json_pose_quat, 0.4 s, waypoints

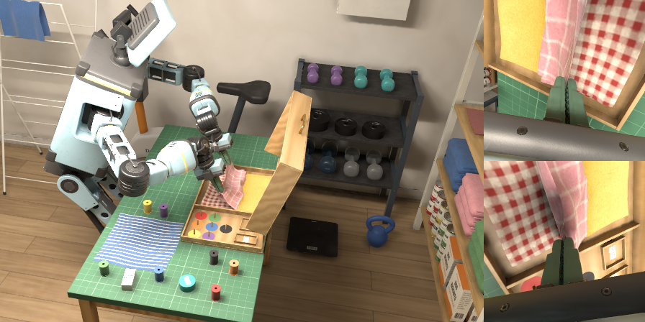R 488 -338 83, 42 -8 -91, 88 -21 42, 2. L 524 -159 84, 42 -9 -90, -88 21 -43, 2. Base. Camera 429 -1855 1280, 7 82 -57, 100 -6 4
{"right": {"position": [0.488, -0.338, 0.083], "rotation": [0.165, 0.765, 0.606, 0.141], "gripper": 0.002}, "left": {"position": [0.524, -0.159, 0.084], "rotation": [0.141, -0.606, 0.764, -0.168], "gripper": 0.002}, "base": [0.000, 0.000, 0.000]}

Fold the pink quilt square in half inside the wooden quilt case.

{"right": {"position": [0.468, -0.333, 0.068], "rotation": [0.166, 0.765, 0.606, 0.140], "gripper": 0.000}, "left": {"position": [0.506, -0.154, 0.068], "rotation": [0.141, -0.606, 0.764, -0.167], "gripper": 0.005}}
